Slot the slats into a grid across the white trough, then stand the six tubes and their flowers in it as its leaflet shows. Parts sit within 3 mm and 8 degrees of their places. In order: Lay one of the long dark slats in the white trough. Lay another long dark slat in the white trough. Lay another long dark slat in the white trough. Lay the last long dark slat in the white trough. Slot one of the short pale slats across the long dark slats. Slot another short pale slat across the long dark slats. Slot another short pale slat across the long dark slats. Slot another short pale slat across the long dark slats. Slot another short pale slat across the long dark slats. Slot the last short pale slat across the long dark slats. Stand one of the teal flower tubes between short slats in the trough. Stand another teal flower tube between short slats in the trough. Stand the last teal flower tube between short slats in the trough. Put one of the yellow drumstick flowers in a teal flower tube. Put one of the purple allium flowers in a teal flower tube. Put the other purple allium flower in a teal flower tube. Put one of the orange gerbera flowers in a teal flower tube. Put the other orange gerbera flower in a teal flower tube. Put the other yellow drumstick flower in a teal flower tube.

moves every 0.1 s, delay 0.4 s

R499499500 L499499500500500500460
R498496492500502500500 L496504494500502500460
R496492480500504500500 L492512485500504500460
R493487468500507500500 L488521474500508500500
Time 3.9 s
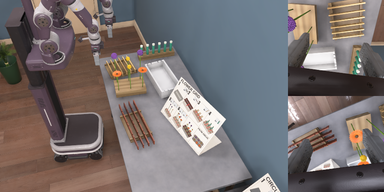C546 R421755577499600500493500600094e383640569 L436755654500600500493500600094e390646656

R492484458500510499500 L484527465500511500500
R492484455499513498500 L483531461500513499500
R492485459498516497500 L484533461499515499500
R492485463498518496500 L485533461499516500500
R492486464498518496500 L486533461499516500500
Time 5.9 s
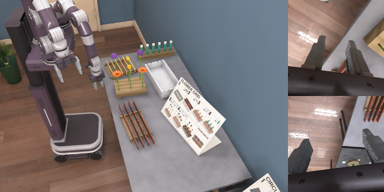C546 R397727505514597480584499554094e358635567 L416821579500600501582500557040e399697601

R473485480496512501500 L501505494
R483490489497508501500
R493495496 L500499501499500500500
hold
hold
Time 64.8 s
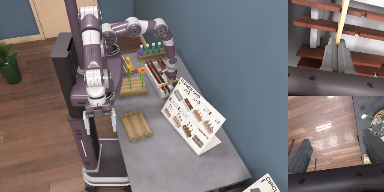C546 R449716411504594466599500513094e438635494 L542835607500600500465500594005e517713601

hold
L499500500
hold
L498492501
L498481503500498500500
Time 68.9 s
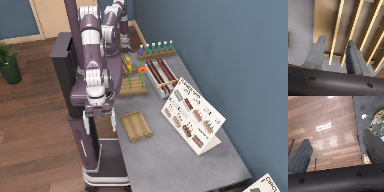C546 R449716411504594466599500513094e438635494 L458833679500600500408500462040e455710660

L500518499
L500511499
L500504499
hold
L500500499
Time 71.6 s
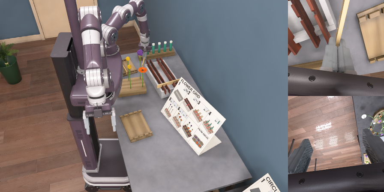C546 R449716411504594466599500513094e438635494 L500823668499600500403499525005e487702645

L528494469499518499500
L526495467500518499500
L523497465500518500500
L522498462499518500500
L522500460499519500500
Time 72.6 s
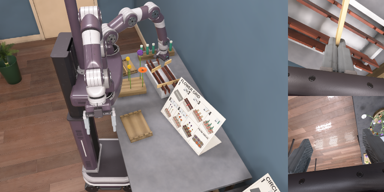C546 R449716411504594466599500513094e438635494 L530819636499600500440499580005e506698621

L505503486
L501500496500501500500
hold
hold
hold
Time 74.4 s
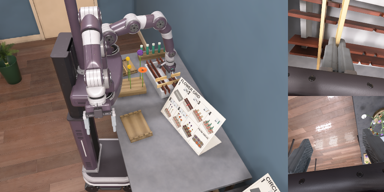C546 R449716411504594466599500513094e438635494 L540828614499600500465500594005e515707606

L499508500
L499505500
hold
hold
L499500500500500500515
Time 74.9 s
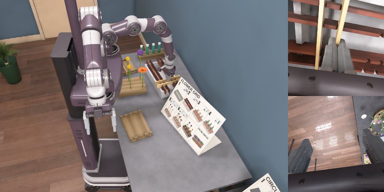C546 R449716411504594466599500513094e438635494 L540834615500600500465500594005e515713606

hold
hold
hold
hold
L499491501500499499500
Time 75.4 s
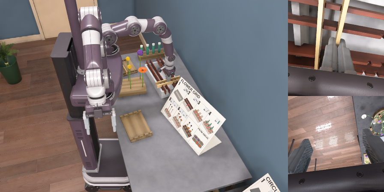C546 R449716411504594466599500513094e438635494 L540835615500600500465500594016e515713606

L498480502
L493474513500495500500
L487473528500489501520
L483475537500486501500
L481476541500485500500
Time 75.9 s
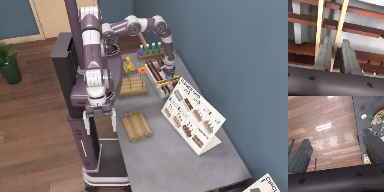C546 R449716411504594466599500513094e438635494 L540832615500600500464500593020e515712606

L481478542500483500500
L481480541500482501500
L480482540500483501500
L480484539500483500500
L478487537500482500500
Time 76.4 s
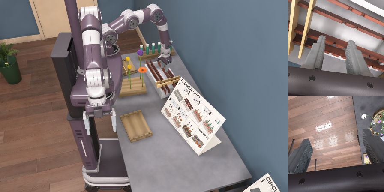C546 R449716411504594466599500513094e438635494 L532819632501600500444500583040e509698617

L475489536500482501500
L471493533501483501500
L468496529501483500500
L465500525500482500500
L463504521500482501500
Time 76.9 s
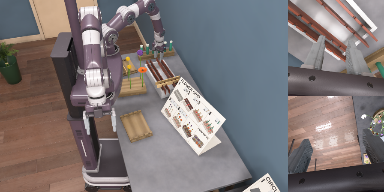C546 R449716411504594466599500513094e438635494 L521810654501600499420501560040e498691632

L461508516500483501500
L460510512501483501500
L459511510501483501500
L458513507500483500500
L457515506500482500500
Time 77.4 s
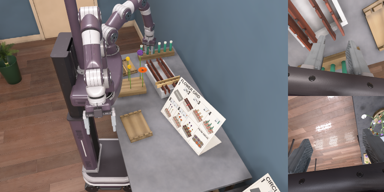C546 R449716411504594466599500513094e438635494 L503810669500600499405501530040e486690643

L456517505501482501500
L456518503501483501500
L455519501500483500500
L455521501500484500500
L456522500501486501500
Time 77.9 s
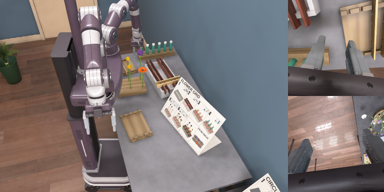C546 R449716411504594466599500513094e438635494 L477819675500600499400500493040e469696654

L464519499501489501500
L474514498500491501500
L485508498
L495502499501499500500
hold
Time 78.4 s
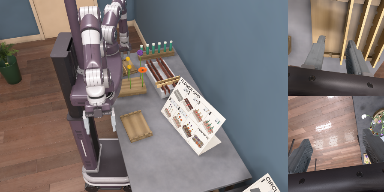C546 R449716411504594466599500513094e438635494 L455830675501600499405500468040e454704659

hold
hold
hold
hold
hold
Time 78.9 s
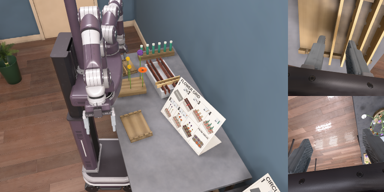C546 R449716411504594466599500513094e438635494 L450833675500600500408500462040e448708660

hold
L501510498500500500482
L501520498
L501524499
L501524499
L501522499
L500518499
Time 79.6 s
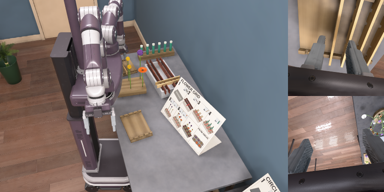C546 R449716411504594466599500513094e438635494 L450835675500600500407500462039e449710660

L500511499
L500504499
hold
hold
L500499499500500500478
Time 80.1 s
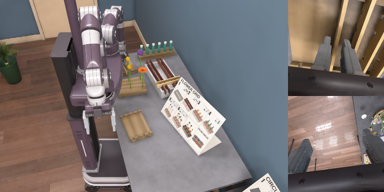C546 R449716411504594466599500513094e438635494 L450848675500600500407500462022e449722660

hold
hold
hold
hold
hold
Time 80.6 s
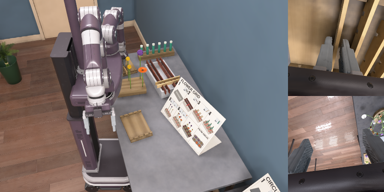C546 R449716411504594466599500513094e438635494 L450849675500600500407500462006e449724660

L501487499
L504474499500503500500
L515466500500509500500
L527464501500514500500
L535468501500517500500
L540475501499518500500
L541480500499519500500
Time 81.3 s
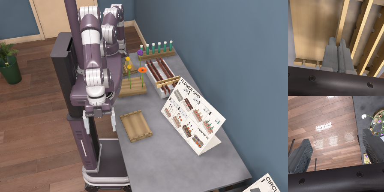C546 R449716412504594466599500513094e438635494 L451842675501600500406500465005e449718660

L541482499500519500500
L540484497500518500500
L538485495500518500500
L537487494499518499500
L537488493499518499500
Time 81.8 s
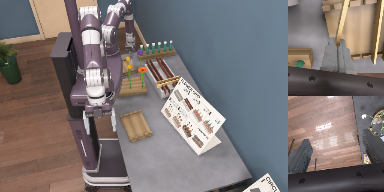C546 R449716411504594466599500513094e438635494 L471827676500600500400500498005e464704657

L537489491500519499500
L536489489500518500500
L534491486500518500500
L533492483500518499500
L532494479500518499500
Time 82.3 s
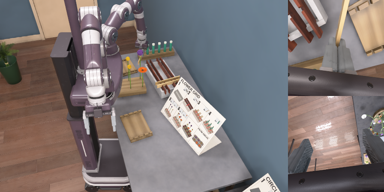C546 R449716411504594466599500513094e438635494 L492820673500600500405500532005e478699650

L531496476500518500500
L529499473500518500500
L527502469500518499500
L525505466499518499500
L524507464499518500500
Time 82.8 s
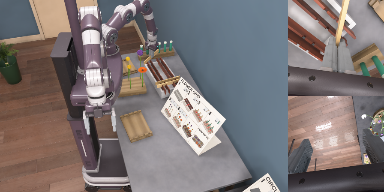C546 R449716411504594466599500513094e438635494 L511816663499600500422499563005e490697641

L523509461500517500500
L521511461500516499500
Re500500501 L517510467499513499500e518507480
L512507476499509499500
L505504487500505500500
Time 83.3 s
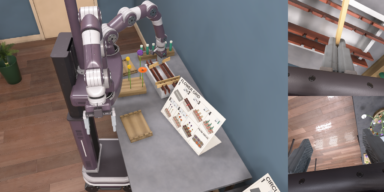C546 R449716411504594466599500513094e438635494 L527820643499600501451499587005e504699626

hold
hold
hold
hold
hold
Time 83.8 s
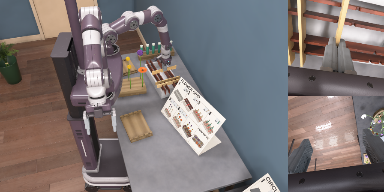C546 R449716411504594466599500513094e438636494 L533823632499600501465499594005e510702618

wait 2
L498506500
L497513500
L497514500
L499513500
L499511500
L499510500
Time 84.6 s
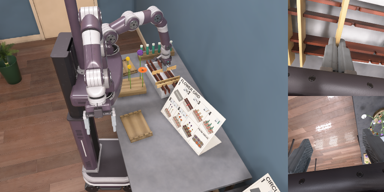C546 R449716411504594466599500513094e438636494 L533825632499600500465499594005e510703619

L499510500
L499508500
L499505499
hold
hold
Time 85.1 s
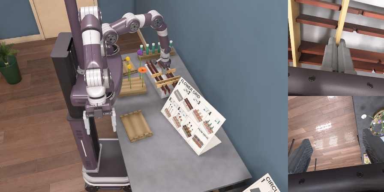C546 R449716411504594466599500513094e438636494 L533833632499600500465499594005e510711619

L499500500499500500515
hold
hold
hold
L499497500
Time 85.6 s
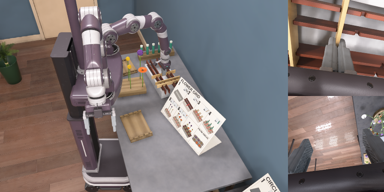C546 R449716411504594466599500513094e438636494 L533835632499600500465499594005e510713619

L499487502500499500500
L497477506500497500500
L489476520500491500500
L481480535500485500520
L476484540500483500500
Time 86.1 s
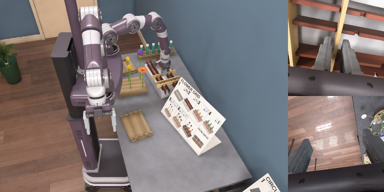C546 R449716411504594466599500513094e438636494 L532834632499600500465500594020e510713620

L474487539500482500500
L473490536500482500500
L471492532500482501500
L470493528501482501500
L469494525501482501500
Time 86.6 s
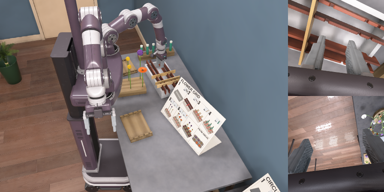C546 R449716411504594466599500513094e438636494 L524823648500600499444501583040e503703629

L467496522500482500500
L465497520500482500500
L464497517501482501500
L463499513501482501500
L463501509500482500500
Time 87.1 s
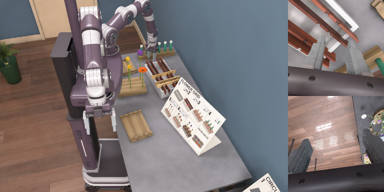C546 R449716411504594466599500513094e438636494 L508819664500600499419500559040e491699641

L462502506500482500500
L461503503500482501500
L460505499500482501500
L460507497500482501500
L460509496500482501500
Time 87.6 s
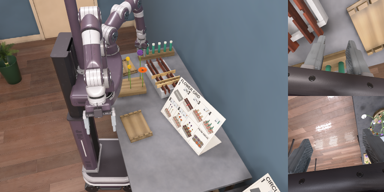C546 R449716411504594466599500513094e438636494 L486819673501600499403501524040e475697651

L458511496500482500500
L457513497501482500500
L456516498501482501500
L457517499500483501500
L464514498500487500500
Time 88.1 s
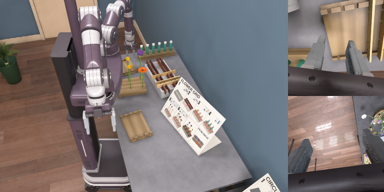C546 R449716411504594466599500513094e438636494 L466824673501600499400500493040e463698656

L473510497500491500500
L486504498
hold
hold
hold
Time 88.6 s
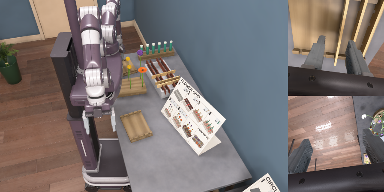C546 R449716411504594466599500513094e438636494 L442832672501600499407500462040e442707660

hold
hold
L501500499
L501500498
hold
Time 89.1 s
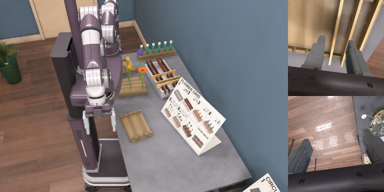C546 R449716411504594466599500513094e438636494 L441833672501600499408500462040e441707660

hold
L501509499500500500482
L501519499
L501523499
L501524500501500501500
L501522500
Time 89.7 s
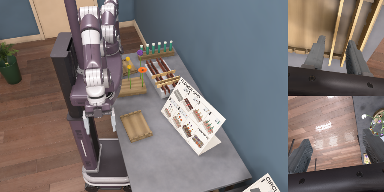C546 R449716411504594466599500513094e438636494 L441833672501600499408500462038e442709660

L501517499
L500510499
L500505499
hold
hold
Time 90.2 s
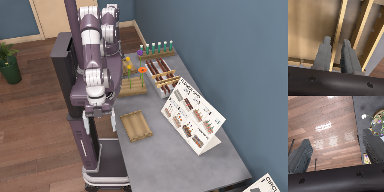C546 R449716411504594466599500513094e438636494 L442847672500600499408500462022e442721661

hold
L500499500500500500478
hold
hold
L501499499
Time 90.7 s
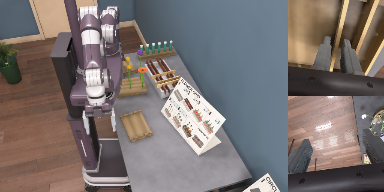C546 R449716411504594466599500513094e438636494 L442849672500600500408500462022e442723661

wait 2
L501487499500501500500
L503474499500503500500
L515466500500509500500
L527464500500514500500
L535467500500517500500
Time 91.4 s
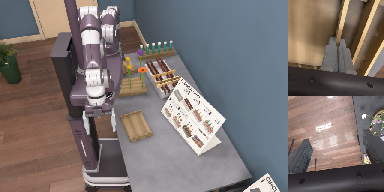C546 R449716411504594466599500513094e438636494 L442848672500600500407500462005e442721661

L538472500500518500500
L539477500499518500500
L539480499499518500500
L538483499500518500500
L538485498500519500500
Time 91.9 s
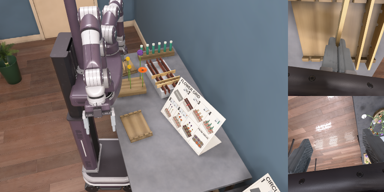C546 R449716411504594466599500513094e438636494 L452832672500600501402500481005e451706660

L538487497499519500500
L537489497499518499500
L537491497500518499500
L537492495500518499500
L537494493500518500500
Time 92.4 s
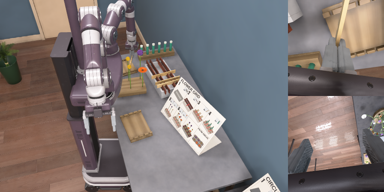C546 R449716411504594466599500513094e438636494 L473822672499600500401499515005e468697654

L537496492500518500500
L537498489500518499500
L536500486500518499500
L534502482500518500500
L533504478500518500500
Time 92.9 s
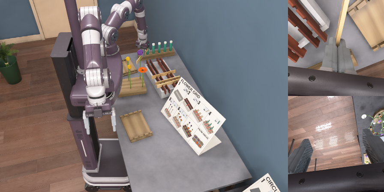C546 R449716411504594466599500513094e438636494 L494817669499600500412499548005e481695647

L532506473500518499500
L530507469500518499500
L527507464500517499500
L525507462500516499500
L520505468499513500500
